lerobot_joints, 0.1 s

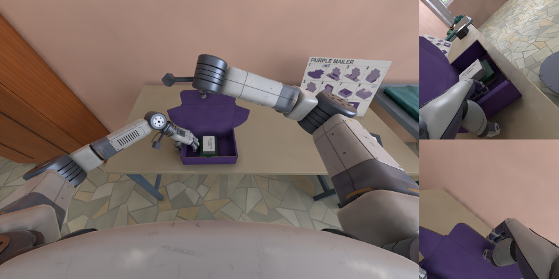R joints 78 17 -72 107 30 -95 72, 581 23 1068, 27 0 -96, 96 7 27, 2, tips 15 37 125, 21 55 125, 4 52 126, -12 55 121, -27 55 109. L joints 46 40 -63 93 84 -64 -52, 494 117 798, 0 3 -100, 0 100 3, 59, tips 15 -10 125, 21 -83 125, 4 -84 125, -12 -84 122, -27 -86 109. Torso joints 701. Base. Head 0 54. Camera 121 0 1403, 58 0 -81, 0 -100 0
{"right_j1.pos": 77.7, "right_j2.pos": 16.9, "right_j3.pos": -72.2, "right_j4.pos": 106.9, "right_j5.pos": 29.7, "right_j6.pos": -95.3, "right_j7.pos": 71.9, "right_grip.pos": 2, "right_thumb_x.pos": 15.0, "right_thumb_y.pos": 36.5, "right_thumb_z.pos": 124.6, "right_index_x.pos": 20.7, "right_index_y.pos": 54.7, "right_index_z.pos": 125.5, "right_middle_x.pos": 4.1, "right_middle_y.pos": 52.2, "right_middle_z.pos": 125.9, "right_ring_x.pos": -12.1, "right_ring_y.pos": 55.4, "right_ring_z.pos": 121.5, "right_little_x.pos": -27.4, "right_little_y.pos": 54.6, "right_little_z.pos": 109.2, "left_j1.pos": 46.2, "left_j2.pos": 40.0, "left_j3.pos": -62.7, "left_j4.pos": 92.7, "left_j5.pos": 84.4, "left_j6.pos": -63.6, "left_j7.pos": -51.5, "left_grip.pos": 61, "left_thumb_x.pos": 15.1, "left_thumb_y.pos": -9.8, "left_thumb_z.pos": 124.9, "left_index_x.pos": 21.3, "left_index_y.pos": -83.2, "left_index_z.pos": 125.2, "left_middle_x.pos": 3.9, "left_middle_y.pos": -83.5, "left_middle_z.pos": 124.9, "left_ring_x.pos": -12.1, "left_ring_y.pos": -84.3, "left_ring_z.pos": 121.5, "left_little_x.pos": -27.2, "left_little_y.pos": -86.4, "left_little_z.pos": 109.5, "t1.pos": 700.9, "forward.pos": 0.0, "left.pos": 0.0, "turn_left.pos": 0.0, "pan.pos": 0.0, "tilt.pos": 54.3}

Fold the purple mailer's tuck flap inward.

{"right_j1.pos": 77.0, "right_j2.pos": 17.6, "right_j3.pos": -74.2, "right_j4.pos": 109.8, "right_j5.pos": 24.5, "right_j6.pos": -95.2, "right_j7.pos": 74.1, "right_grip.pos": 1, "right_thumb_x.pos": 15.4, "right_thumb_y.pos": 40.1, "right_thumb_z.pos": 124.3, "right_index_x.pos": 20.7, "right_index_y.pos": 52.7, "right_index_z.pos": 124.5, "right_middle_x.pos": 4.1, "right_middle_y.pos": 50.2, "right_middle_z.pos": 124.9, "right_ring_x.pos": -12.1, "right_ring_y.pos": 47.4, "right_ring_z.pos": 121.5, "right_little_x.pos": -27.4, "right_little_y.pos": 50.6, "right_little_z.pos": 109.2, "left_j1.pos": 46.2, "left_j2.pos": 39.6, "left_j3.pos": -63.4, "left_j4.pos": 92.1, "left_j5.pos": 83.3, "left_j6.pos": -63.8, "left_j7.pos": -51.1, "left_grip.pos": 62, "left_thumb_x.pos": 15.2, "left_thumb_y.pos": -9.5, "left_thumb_z.pos": 124.9, "left_index_x.pos": 20.9, "left_index_y.pos": -84.3, "left_index_z.pos": 125.6, "left_middle_x.pos": 3.9, "left_middle_y.pos": -85.5, "left_middle_z.pos": 125.9, "left_ring_x.pos": -12.2, "left_ring_y.pos": -84.2, "left_ring_z.pos": 121.5, "left_little_x.pos": -27.4, "left_little_y.pos": -86.4, "left_little_z.pos": 109.4, "t1.pos": 700.3, "forward.pos": 0.0, "left.pos": 0.0, "turn_left.pos": 0.0, "pan.pos": -0.2, "tilt.pos": 54.3}
